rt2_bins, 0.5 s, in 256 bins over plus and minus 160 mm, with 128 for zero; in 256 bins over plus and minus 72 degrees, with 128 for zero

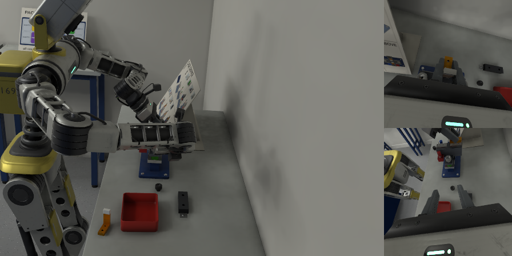R 426 -206 199, -18 74 -64, 97 23 0, 45. L 428 55 153, 73 -1 -69, -2 -100 0, 19. Base. Camera 391 -1369 821, 8 90 -42, 100 -5 8

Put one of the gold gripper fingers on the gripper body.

0 128 128 128 128 128 128 150 128 128 126 128 128 128 255 128 128 128
